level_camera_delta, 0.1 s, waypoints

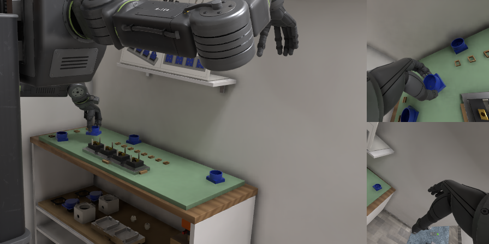R 214 95 1028, 0 100 0, 68 0 74, 81, tips 13 -10 103, 18 89 104, 3 90 105, -11 90 102, -24 88 86. L -316 472 1586, 3 100 -1, -30 0 -95, 36, tips 13 -15 105, 20 -63 106, 5 -63 106, -8 -34 50, -18 -33 45. Base. Camera 550, 2 26 97, 100 -6 0

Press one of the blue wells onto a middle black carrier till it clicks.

R501500500500500500500 L537473432495524491485t501488498i499505499m500505499r500499498l500500499 B500500500
